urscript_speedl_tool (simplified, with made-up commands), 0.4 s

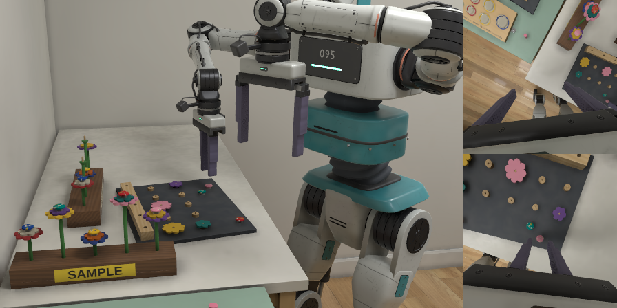R -60 532 1530, 0 100 0, -43 0 90, 41. L 79 321 1085, 0 100 0, -75 0 66, 128. Camera 602, 0 30 95, 100 -1 0

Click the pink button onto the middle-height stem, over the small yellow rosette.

right: speedl(in_tool([-0.001, 0.000, 0.059, 0.00, 0.00, 0.00]), a=5)
right: rq_move(174)
left: speedl(in_tool([0.000, 0.000, 0.000, 0.00, 0.00, 0.00]), a=5)
left: rq_move(0)
